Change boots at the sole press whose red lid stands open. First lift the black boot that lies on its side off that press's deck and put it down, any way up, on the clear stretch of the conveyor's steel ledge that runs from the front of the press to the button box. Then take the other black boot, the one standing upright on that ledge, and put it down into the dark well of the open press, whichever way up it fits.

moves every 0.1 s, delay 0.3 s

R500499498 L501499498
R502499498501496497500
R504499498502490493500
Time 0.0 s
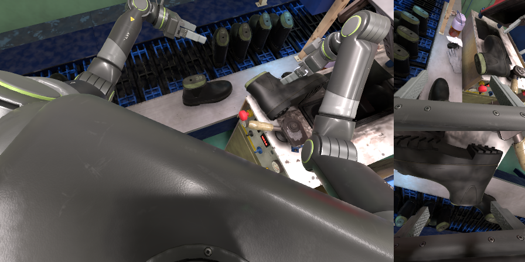C569 R582629354480595525428503431110e578609275 L503626392586550509529465411110e429611320

R505499498502486490500
R505499498502485489500
R505499498503485489500
R505499498503486489500
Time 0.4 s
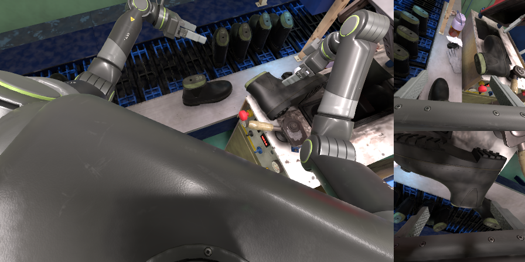C569 R584629353485596525438511422110e577609276 L503626392586550509529465411110e429611320

R505499498502486489500
R505499498502485489500
R506499498502485489500
R507498499502486490500
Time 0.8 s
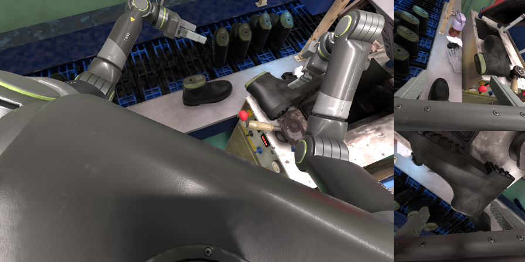C569 R586628353496596526461523411110e574610275 L503626392586550509529465411110e429611320

R507498499502486490500
R508497500503486489500
R509497501503485489500
R510497500502485489500
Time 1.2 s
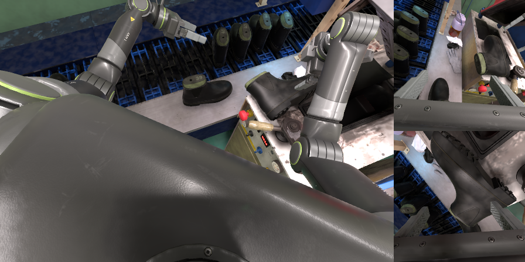C569 R588628353504596529483529406110e572611275 L503626392586550509529465411110e429611320

R512496500502486489500
R512495501503486489500
R513495502503486490500
R514495502502486490500
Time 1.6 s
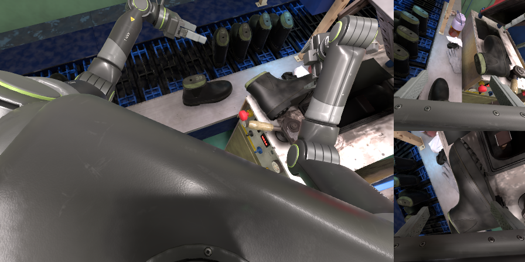C569 R592627354513593535510533406110e570613273 L503626392586550509529465411110e429611320

R514494502502485489500
R514494503503485489500
R514494503503486489500
R514495502502486489500
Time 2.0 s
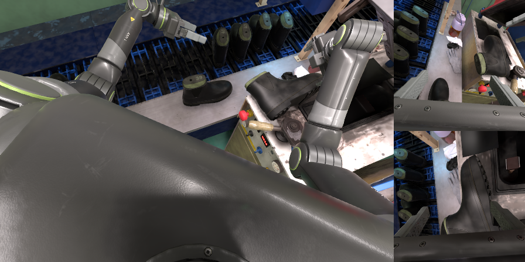C569 R598625356519589541536533413110e572614272 L503626392586550509529465411110e429611320

R510496501502490492500
R505498499501496497500
hold
R500499499
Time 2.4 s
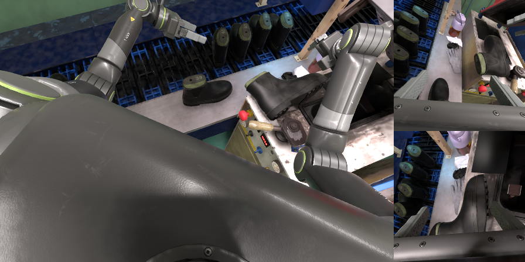C568 R604623358524583550561527425110e575615269 L503626392586550509529465411110e429611320

hold
R500501499 L500501499
R500508498e502507501 L500507498e503508502
R500517498e502516501 L501515498e503517502
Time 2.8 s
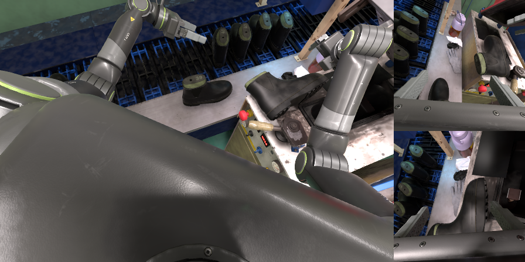C569 R604623358524583550561527426110e576615269 L503626392586550509529465411110e429611320

R501523498e501521501 L501522498e504521502
R501524499e501520500 L501524499e504521502
R500523499e501520500 L500523499e504520501
R500519498e501519501 L500519498e503519502
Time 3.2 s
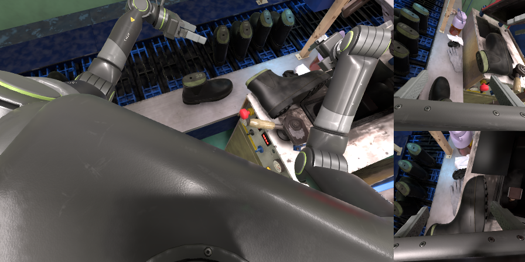C568 R604623358524583550561527426110e576614269 L503626392586550509529465411110e429610320

R500518498e502518501 L500518498e503519502
R500516498e503517502 L500516498e503518503
R501511498e504515504 L501511499e502517504
R501504499 L501503499
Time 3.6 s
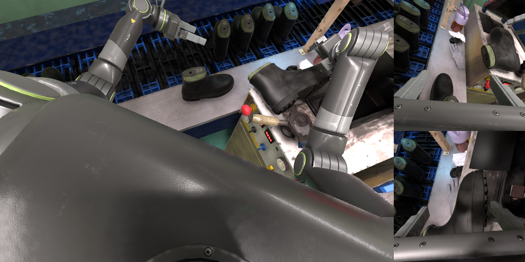C569 R604624358524583550561527426110e575614269 L503628392586550508529465411110e429610320

hold
hold
hold
hold
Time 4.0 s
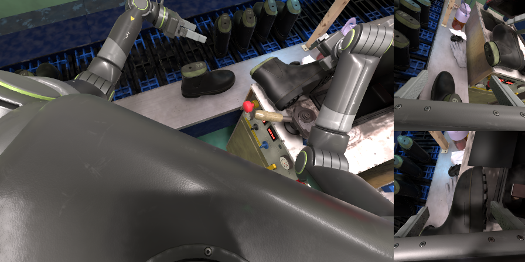C569 R604622358524583550561527426110e576615269 L503625392586550508529465411110e429611320

R499511498494500503500
R498521497488501507500
R500525497486502508500
R500525498486502508500
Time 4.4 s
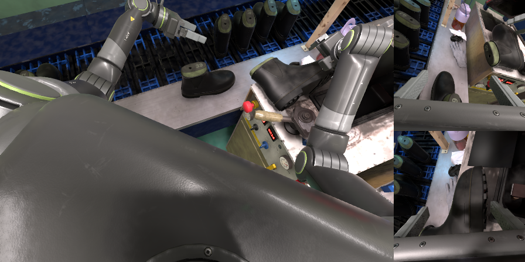C568 R604623358523584549561527425110e576615270 L503626392586550509529465411110e429611321

R500523498486502509500
R500520498486501509500
R500516498487500510500 L500499498
R501512498488499512500
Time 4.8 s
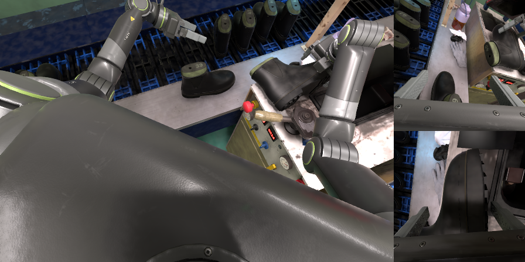C569 R603635358513595529556517419110e579610274 L503626392586550509529465411110e429611320

R501509498489499512500
R501507498490499511500
R500504498494500507500
R500500498498500502500
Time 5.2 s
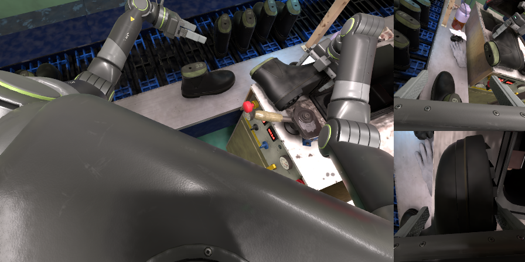C569 R604642358495600506554508416110e586597283 L503626392586550509529465411110e429611320

hold
R499499497500500500460
R500500497500500500460
R500499498500500500460
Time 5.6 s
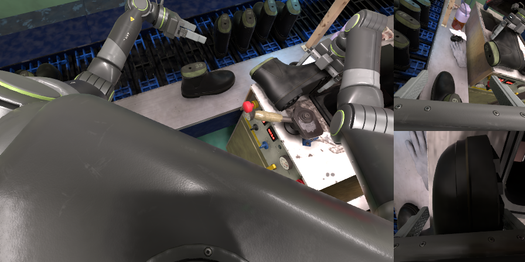C569 R604644358489599500554506416110e588592286 L503626392586550509529465411110e428611320

R500499498
R500499498500500500460
R500499497500500500490
R500499497500500500490
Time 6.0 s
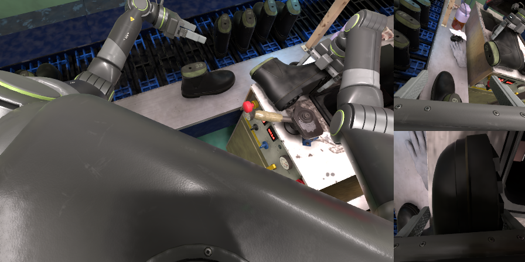C569 R603644358489599500554506416099e588592287 L503626392586550509529465411110e428611320

R500499497500500500490
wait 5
R498486496505500500500 L506495495496501499500
R496472495509501501500 L511490493491502497500
R492464495511501502500 L513487491490503497500
R488464494511503503490 L512488491490503497500
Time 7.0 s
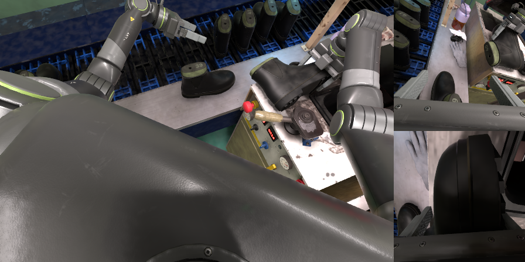C569 R603644357489599500554506416098e588593286 L503626392586550508529465411110e428611320

R478466493509507506490 L511489492489502497500
R469472493507510510490 L511489493489502497500
R466477493505511512490 L511489493490503497500
R467481494503512512500 L512488492490503496500
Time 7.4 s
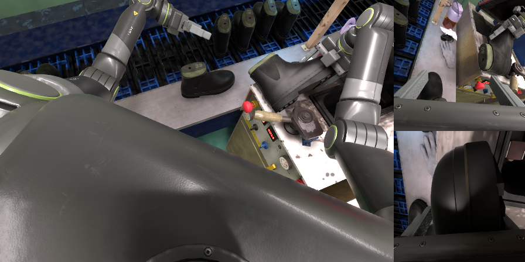C569 R600632355490599513552517416093e587601280 L508622389588547498524451416110e432609323

R471485497503512513500 L512488492490502496500
R477490500503512513500 L511489492490502497500
R482493502503512513500 L512489492489503497500
R485495504503511513500 L512489492489503497500
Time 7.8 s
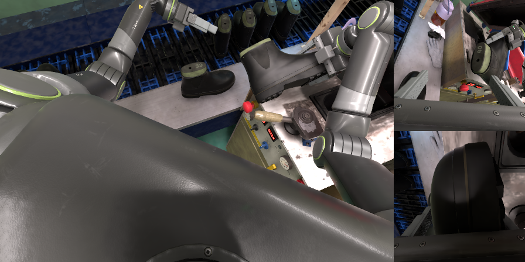C569 R587624352481595524533529410093e583607276 L514617387590541487518436425110e437608326

R487497504504511512500 L512488492490502497500
R487497504504512512500 L512488492490502497500
R487497504504512513500 L512487492490502497500
R488496504504511513500 L511487492490502497500
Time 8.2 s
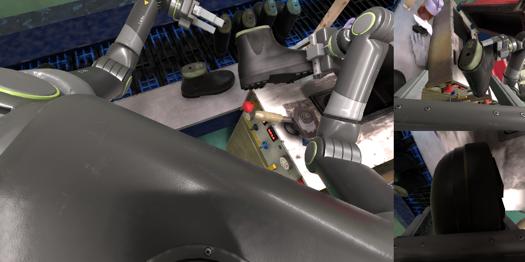C569 R579623354472591532510536407093e580610274 L519613384591533477512424436110e442606329

R489497504504512512500 L511488492490503497500
R489497504504511511500 L511489493491503497500
R492496502503506508500 L507493495494501498500
hold
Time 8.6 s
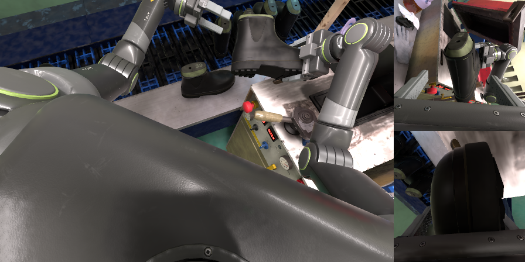C569 R574624356465584542486539409093e577613271 L524608382592525470506414449110e446605330

L500498497
hold
R500495497503500504500
hold
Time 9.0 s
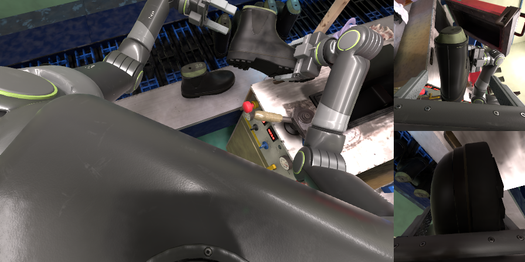C569 R570624358464580547473539412093e574615269 L527605380592519465502409458110e449604331

L500498497
R500495498503500503500 L500498496
L500498496
R500495498502500503500
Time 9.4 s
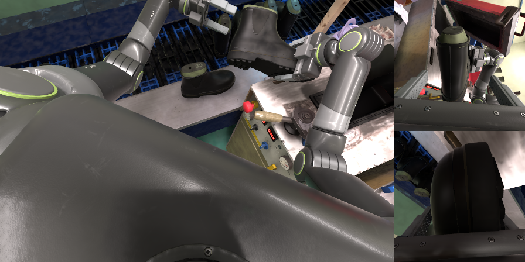C569 R571624358463580548472540412093e575615268 L527605380592519465503409458110e449604331

hold
hold
R499496497 L515509492495499498500
L531517487491498497500
L536515485493499498500
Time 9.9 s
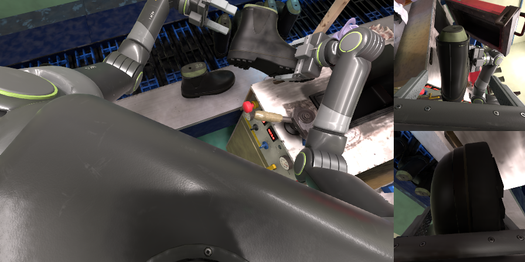C569 R571624358462579548472540413093e575615268 L527605380592519465503409458110e449605331

L532507486
R500495498 L526503488
L521502490500499500500
R499495498502500503500 L519501491
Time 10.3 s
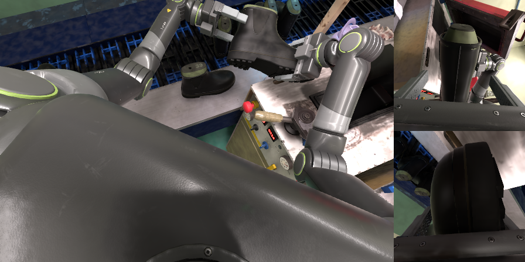C569 R571624358462579548472540413093e575615268 L538611376593513465500406466110e457608327

R499495498 L516500491
L510500494
R499495498
hold
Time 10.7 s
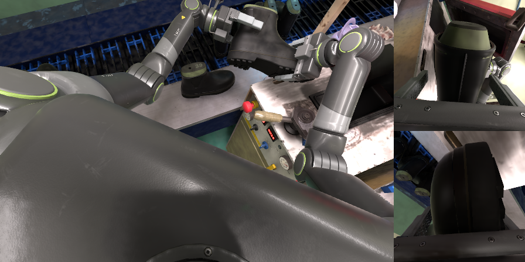C569 R571624358462579548472540413093e575615268 L548612372593512466500406467110e464609325

L498498498500500500460
L499498498500500500460
L499498497500500500460
L500498497500500500460
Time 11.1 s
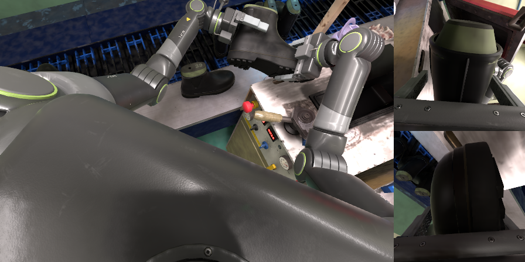C569 R571624358462579548472540413093e575615268 L551613371593512466500406467110e466609324

L500499498500500500460
L500499498501500500460
L499498498501500500490
L499498497500500500490
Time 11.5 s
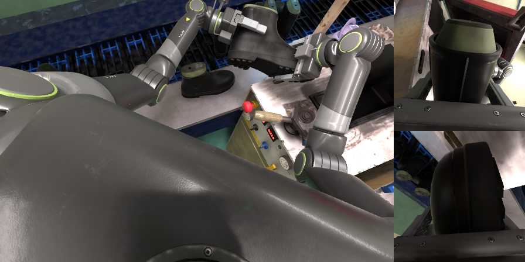C569 R571624358462579548472540413093e575615268 L551613371593512466500406467078e466609324

L499498497500500500490
hold
L500498498
hold
hold
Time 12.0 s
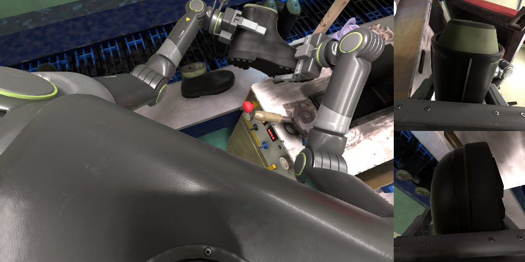C569 R570624358462579549472540413093e575615268 L551613371593513466501406467072e466609324

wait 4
L499498498
hold
hold
R499498498500500500517
hold
hold
R500498498 L500496497
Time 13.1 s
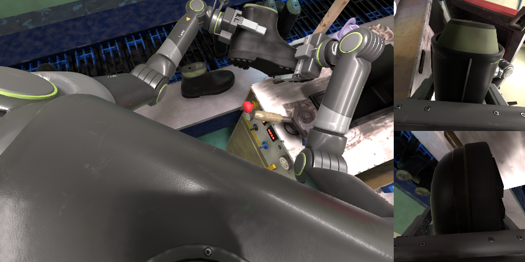C569 R570624358462579549472540413093e575615268 L551613372593513466501406467072e466609324

hold
hold
R502493492
R507480482
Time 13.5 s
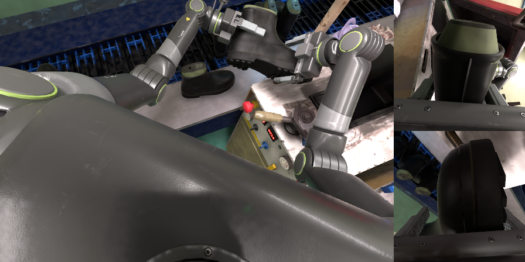C569 R570624358462578549472540413110e575615268 L551614371593516466503406465072e466609324

R511472476
R513469474 L500495497
R511473473502500497500 L494493497502498496500
R508479473505500493500 L483490496508495495500
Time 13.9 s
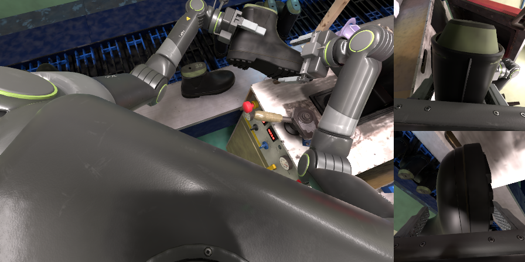C569 R573617352462578549472540413110e579615266 L551613371593515466503406465072e466609324

R503487478505501492500 L473489494512493494500
R500493487504501494500 L469488493514492493500
R498498495503500496500 L465487492513493493500
R500500498502500497500 L459491490511494494500
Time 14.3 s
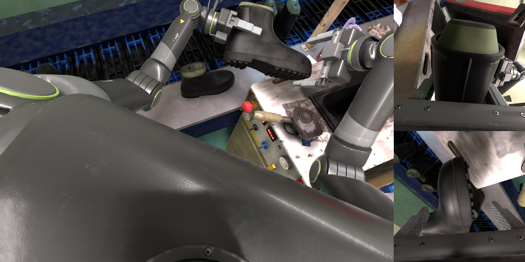C569 R577608343467578553474546415110e583616263 L546612371595516473503410456072e461612322

R500499498502501497500 L455499486508495495500
R500498496502501496500 L454505482504497496500
R500498496502500496500 L454506481502498497500
R500499496503500497500 L454507481501498497500
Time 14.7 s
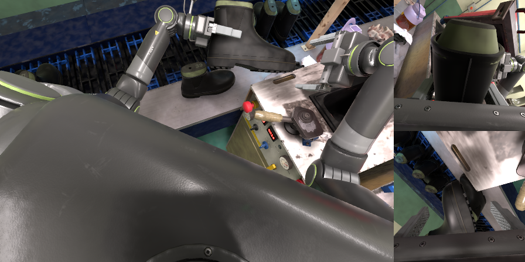C569 R577607341473578556476551418110e582618261 L529609368598514487503421439072e445619313

R501498498503501497500 L454509481501499498500
R501497500502501496500 L454509481501499498500
R502496502503501496500 L454509482501498498500
R502496503503500497500 L454509482501498498500
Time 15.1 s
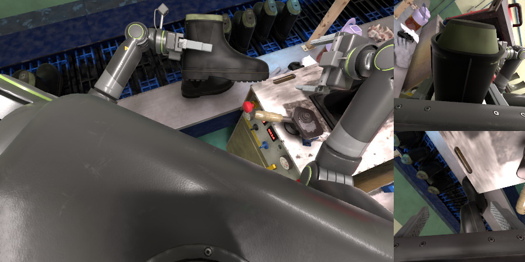C569 R578607341477577560479556420110e580619261 L509614360599513492505423436072e424621302

R502496502502500497500 L454510481502498498500
R503495502503501497500 L455512482503496498500
R502495502503501497500 L456515482505494499500
R502496502502501496500 L456517482506493501500
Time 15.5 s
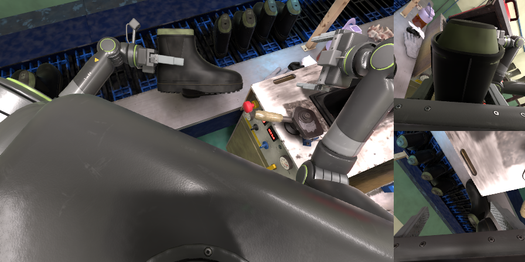C569 R578605343482576563482560422110e577619262 L485620352599513496507426433072e398612288

R503496502503500496500 L457519483508492501500
R503496503503500497500 L459522485510490501500
R503496504502501497500 L461523486510489502500
R503495504502501497500 L463523486511489503500
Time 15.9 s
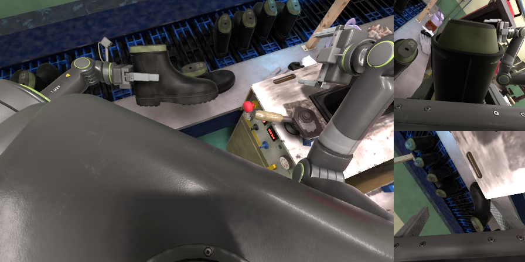C568 R579604344487574565484564425110e575619263 L468627346599516507516432428072e386604278

R503495504503500497500 L465522486511489502500
R503495504503500496500 L466521487511488502500
R503495503503501496500 L467519488512488503500
R503495503503501497500 L467518489512488503500
